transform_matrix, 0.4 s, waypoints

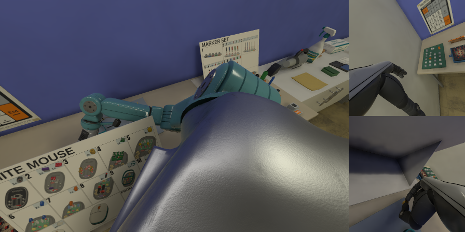R 459 -173 862, 0 0 -100, 18 98 0, 1, tips 18 35 105, 19 57 108, 6 44 63. L 400 459 1183, 0 0 -100, -100 0 0, 96, tips 15 12 123, 21 -106 124, 4 -106 125. Base. Head -69 51. Camera 82 -70 1398, 23 -59 -78, -93 -36 0
right matrix: -0.984 0.180 0.000 0.459 0.180 0.984 -0.003 -0.173 -0.001 -0.003 -1.000 0.862; gripper: 0.001; thumb: 0.018 0.035 0.105; index: 0.019 0.057 0.108; middle: 0.006 0.044 0.063
left matrix: 0.000 -1.000 -0.001 0.400 -1.000 0.000 -0.001 0.459 0.001 0.001 -1.000 1.183; gripper: 0.096; thumb: 0.015 0.012 0.123; index: 0.021 -0.106 0.124; middle: 0.004 -0.106 0.125
base: 0.000 0.000 0.000
head: -1.203 0.891

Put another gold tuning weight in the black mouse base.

right matrix: -0.919 0.393 0.006 0.363 0.393 0.919 0.009 -0.295 -0.002 0.011 -1.000 0.880; thumb: 0.018 0.038 0.104; index: 0.020 0.052 0.106
left matrix: 0.000 -1.000 -0.001 0.399 -1.000 0.000 0.000 0.459 0.000 0.001 -1.000 1.183
